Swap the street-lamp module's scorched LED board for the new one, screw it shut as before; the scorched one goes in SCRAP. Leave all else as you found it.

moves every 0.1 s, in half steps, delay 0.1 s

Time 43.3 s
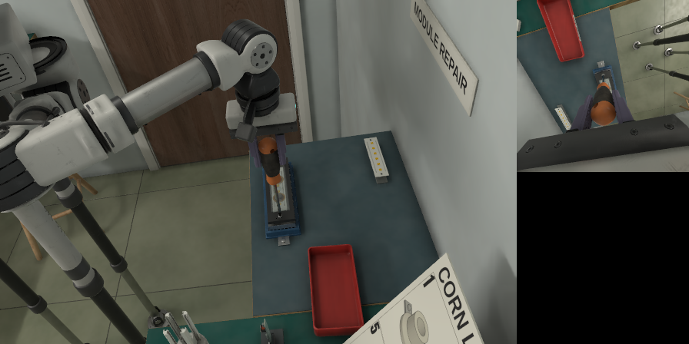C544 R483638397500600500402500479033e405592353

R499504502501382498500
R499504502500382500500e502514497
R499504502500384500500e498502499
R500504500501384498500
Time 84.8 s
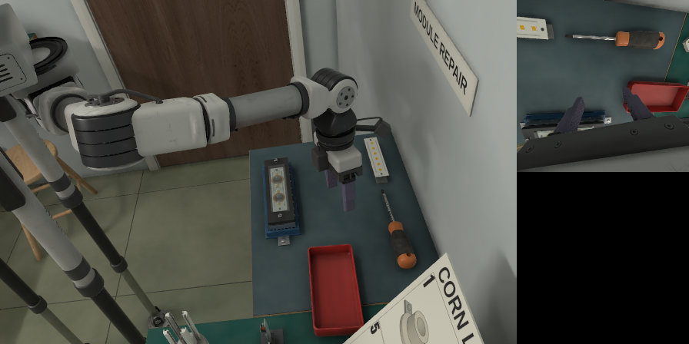C544 R512667401502598481516481403069e434588370

R453492550478578480500e514502511
R454494548477578477500e519506515
R453492547477576471500e522508517
R450492547476576469500e526496525
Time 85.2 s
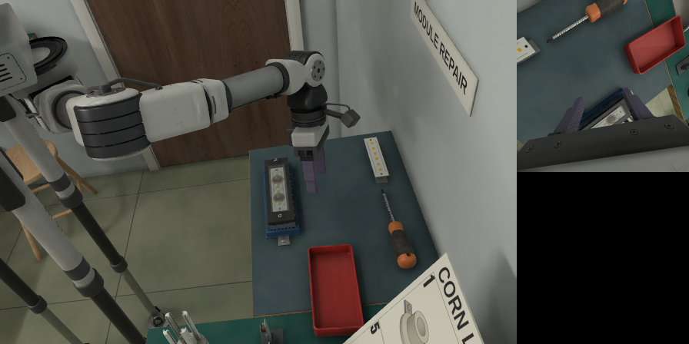C544 R501666412502593464458468415069e437589372

R452490549477574464500
R453490547477572461500
R453490547478570460500
R454490545478564460500
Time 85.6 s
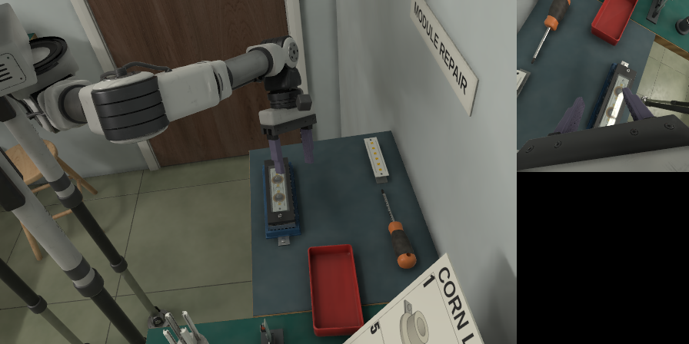C544 R491664422503585448414476455069e443585381

R462494536483552466500
R472496526488538473500
R481496518490526480500
R486496514494518485500
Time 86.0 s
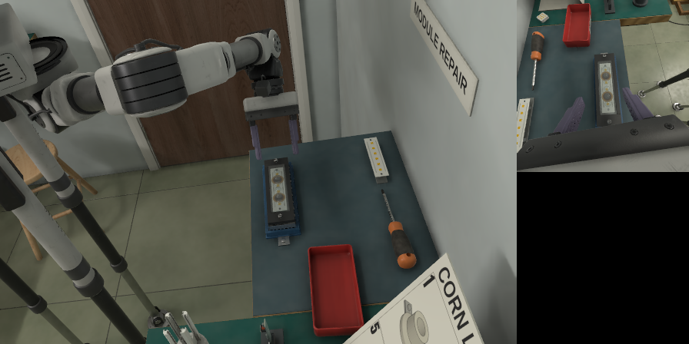C544 R484663428503579438401494487069e448583388

R494498508498510493500
R498500503
R500502500500502500500
hold
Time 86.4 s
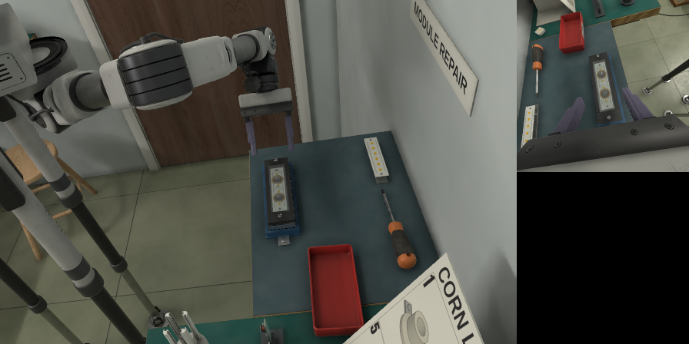C544 R482662430503577436400500496069e449583390

hold
hold
R500520477
R502542456
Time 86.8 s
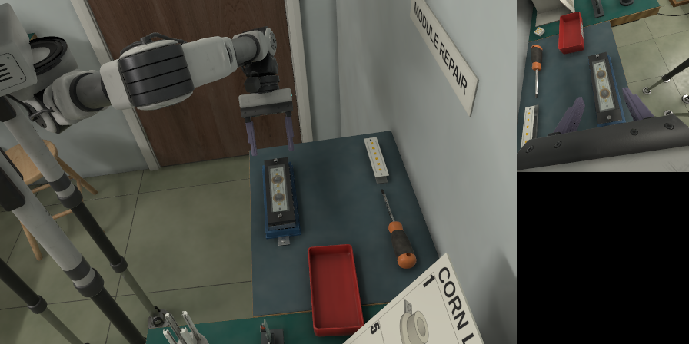C544 R482664429503577436400500496069e449583389

R502552446
R501550450
R501540463500502500500
R500530477
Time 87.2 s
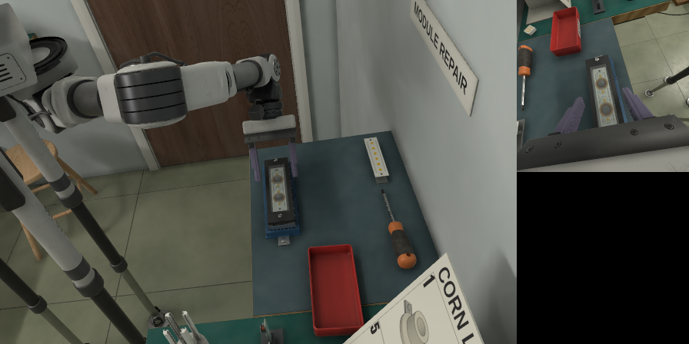C544 R482674418502577436400500497069e447588383

R500520487
R501514493
R500508497
hold
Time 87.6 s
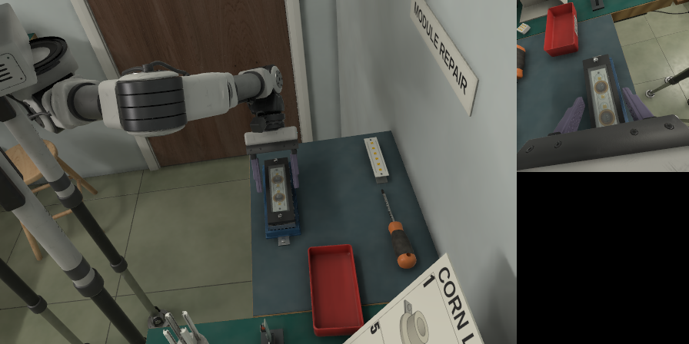C544 R483677416502577436400500498069e447589383

R500500500
R500500500500500500493
hold
hold
hold
